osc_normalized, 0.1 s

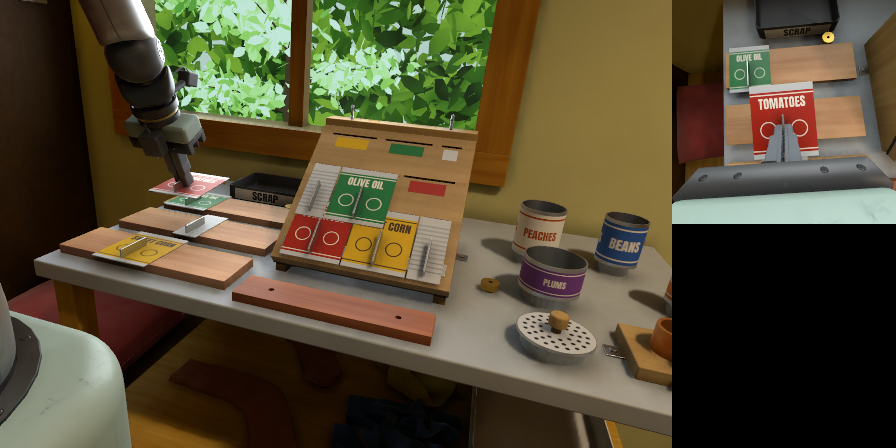R 614 224 108, 43 0 -90, 1 -100 0, 2. Base. Camera -46 -257 326, 90 27 -34, 31 -95 6

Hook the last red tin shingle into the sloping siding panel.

[-0.004, -0.132, 0.058, 0.000, -0.034, -0.001, 1.00, 0.000, 0.000, 0.000]
